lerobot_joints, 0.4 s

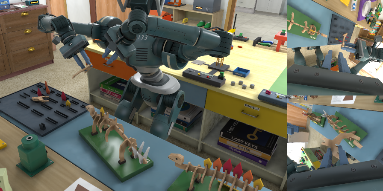R joints 104 42 -83 109 -59 60 35, 412 -12 301, 2 70 -72, 52 -62 -59, 20. L joints 128 51 -102 98 -37 73 46, 424 119 374, 0 -66 -75, -3 -75 66, 19. Torso joints 309. Base. Camera 1121 774 745, -72 -50 -49, -58 81 3
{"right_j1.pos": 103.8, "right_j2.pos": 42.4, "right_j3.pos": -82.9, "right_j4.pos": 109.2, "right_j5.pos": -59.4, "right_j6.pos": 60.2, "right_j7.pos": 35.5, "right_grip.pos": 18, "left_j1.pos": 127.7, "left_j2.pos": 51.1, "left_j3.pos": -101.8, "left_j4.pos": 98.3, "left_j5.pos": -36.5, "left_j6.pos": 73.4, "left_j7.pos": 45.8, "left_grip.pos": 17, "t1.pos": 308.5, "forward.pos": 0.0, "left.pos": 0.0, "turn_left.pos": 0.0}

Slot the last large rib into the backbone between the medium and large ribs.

{"right_j1.pos": 103.3, "right_j2.pos": 42.4, "right_j3.pos": -82.5, "right_j4.pos": 109.2, "right_j5.pos": -58.9, "right_j6.pos": 58.6, "right_j7.pos": 36.5, "right_grip.pos": 0, "left_j1.pos": 124.8, "left_j2.pos": 45.1, "left_j3.pos": -102.5, "left_j4.pos": 100.6, "left_j5.pos": -36.1, "left_j6.pos": 61.8, "left_j7.pos": 49.2, "left_grip.pos": 17, "t1.pos": 308.8, "forward.pos": 0.0, "left.pos": 0.0, "turn_left.pos": 0.0}
